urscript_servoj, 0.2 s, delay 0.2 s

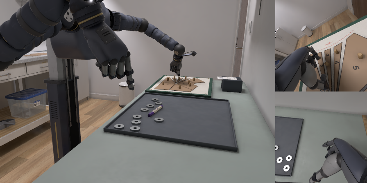R joints 10 68 19 100 84 -101 35, 426 -456 255, -26 48 -84, 88 -23 -41, 72, tips 15 -12 123, 15 106 124, 6 44 75, -10 40 66, -21 39 60. L joints 84 81 -114 90 56 -83 131, 384 632 52, -1 2 -100, 35 -94 -2, 31, tips 16 -15 108, 16 -79 108, 7 -43 74, -10 -40 66, -21 -39 59. Torso joints 716. Base. Camera 687 -977 363, -34 90 -26, 94 35 0
servoj([0.1722, 1.1787, 0.3290, 1.7517, 1.4582, -1.7592, 0.6022]) # right
rq_move(64) # right
set_thumb([0.015, -0.012, 0.123]) # right
set_index([0.015, 0.106, 0.124]) # right
set_middle([0.006, 0.044, 0.075]) # right
set_ring([-0.010, 0.040, 0.066]) # right
set_little([-0.021, 0.039, 0.060]) # right
servoj([1.4587, 1.4110, -1.9863, 1.5660, 0.9749, -1.4401, 2.2838]) # left
rq_move(173) # left
set_thumb([0.016, -0.015, 0.108]) # left
set_index([0.016, -0.079, 0.108]) # left
set_middle([0.007, -0.043, 0.074]) # left
set_ring([-0.010, -0.040, 0.066]) # left
set_little([-0.021, -0.039, 0.059]) # left
set_torso([0.716])
set_base([0.000, 0.000, 0.0000])

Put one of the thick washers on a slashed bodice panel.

servoj([0.1754, 1.1808, 0.3277, 1.7510, 1.4604, -1.7605, 0.6033]) # right
set_middle([0.006, 0.043, 0.075]) # right
servoj([1.5495, 1.3713, -2.0858, 1.7202, 0.9114, -1.4254, 2.3254]) # left
set_thumb([0.016, -0.015, 0.107]) # left
set_ring([-0.010, -0.040, 0.067]) # left
set_little([-0.022, -0.039, 0.059]) # left
set_torso([0.715])
set_base([0.000, 0.000, 0.0002])
